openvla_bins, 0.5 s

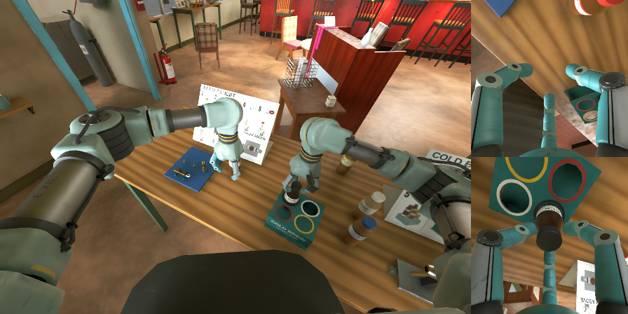R 216 101 634, -1 68 73, -80 -44 41, 43, tips 0 -30 146, 26 14 146, -26 15 146. L -21 45 648, 1 68 73, 56 -61 56, 52, tips 0 34 147, 30 -17 147, -30 -17 147. Base. Camera 1535, 0 -68 -73

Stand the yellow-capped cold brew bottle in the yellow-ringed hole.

163 91 124 137 152 149 95 128 125 128 132 131 128 125 129 128 128 128 128 128 128 128 95 128 128 128 128 128 128 128 128 128 128 128 128
